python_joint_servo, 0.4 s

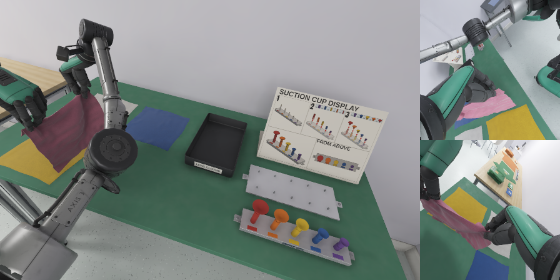R joints 110 25 -57 52 98 -95 -40, 640 -133 244, 0 -1 -100, 32 95 -1, 0, tips 15 36 126, 22 51 126, 3 51 126, -13 47 122, -27 49 109. L joints 122 17 -79 76 130 -82 -43, 468 -76 247, 1 -1 -100, 31 95 -1, 0, tips 16 -42 125, 23 -54 126, 4 -50 126, -12 -47 122, -28 -49 109. Torso joints 160. Base. Camera 36 -489 619, 74 -10 -67, -4 -99 11
right.servo_j([1.926, 0.438, -1.000, 0.904, 1.706, -1.651, -0.692])
right.gripper.move(0.000)
right.move_thumb(0.015, 0.036, 0.126)
right.move_index(0.022, 0.051, 0.126)
right.move_middle(0.003, 0.051, 0.126)
right.move_ring(-0.013, 0.047, 0.122)
right.move_little(-0.027, 0.049, 0.109)
left.servo_j([2.131, 0.303, -1.384, 1.330, 2.261, -1.426, -0.750])
left.gripper.move(0.000)
left.move_thumb(0.016, -0.042, 0.125)
left.move_index(0.023, -0.054, 0.126)
left.move_middle(0.004, -0.050, 0.126)
left.move_ring(-0.012, -0.047, 0.122)
left.move_little(-0.028, -0.049, 0.109)
torso.move(0.160)
base.move(0.000, 0.000, 0.000)

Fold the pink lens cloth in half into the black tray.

right.servo_j([1.847, 0.479, -0.990, 0.992, 1.698, -1.602, -0.684])
right.move_thumb(0.016, 0.053, 0.120)
right.move_index(0.020, 0.041, 0.122)
right.move_middle(0.005, 0.045, 0.124)
right.move_ring(-0.012, 0.047, 0.122)
left.servo_j([2.078, 0.333, -1.396, 1.394, 2.224, -1.386, -0.753])
left.move_thumb(0.017, -0.063, 0.117)
left.move_index(0.020, -0.042, 0.121)
left.move_middle(0.005, -0.042, 0.122)
left.move_little(-0.028, -0.050, 0.109)
